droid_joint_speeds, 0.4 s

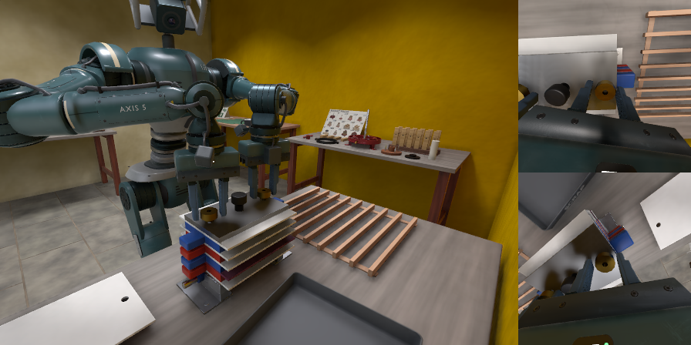R joints 72 47 -72 99 79 -97 78, 474 -231 178, -1 0 -100, -48 -88 1, 42. L joints 80 -3 -82 65 77 -93 -134, 488 -78 177, 0 -1 -100, 36 93 -1, 42. Torso joints 467. Base. Camera 828 -519 406, -59 74 -31, 78 63 2

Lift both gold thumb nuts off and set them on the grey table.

[-0.01, 0.00, 0.00, 0.00, 0.00, 0.00, -0.45, 0.80, -0.02, 0.00, 0.02, 0.00, -0.02, -0.01, 0.46, 0.80, 0.000, 0.000, 0.000, 0.000]
